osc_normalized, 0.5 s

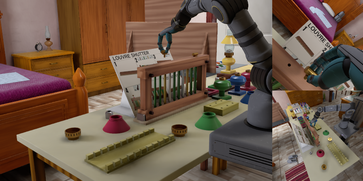R 548 -94 304, 10 -1 -99, 99 -7 10, 10, tips 13 28 105, 20 50 105, 5 50 105. Base. Camera -262 1008 479, 64 -72 -25, -75 -66 -3

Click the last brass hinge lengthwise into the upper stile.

[0.079, 0.148, -0.101, 0.000, 0.000, 0.000, 1.00, 0.000, 0.000, 0.000, 0.000, 0.000, 0.000, 0.000, 0.000, 0.000, 0.000, 0.000, 0.000]
